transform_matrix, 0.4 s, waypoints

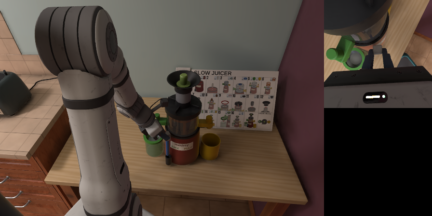R 421 90 200, 41 -28 -86, -55 -83 1, 21. Base. Camera -56 -226 816, 64 43 -64, 53 -85 -4
matrix: 0.722 -0.554 0.414 0.421 -0.476 -0.832 -0.284 0.090 0.502 0.008 -0.865 0.200; gripper: 0.021
base: 0.000 0.000 0.000

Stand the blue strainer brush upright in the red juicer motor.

matrix: 0.716 -0.554 0.424 0.423 -0.478 -0.832 -0.280 0.089 0.508 -0.002 -0.861 0.183; gripper: 0.016
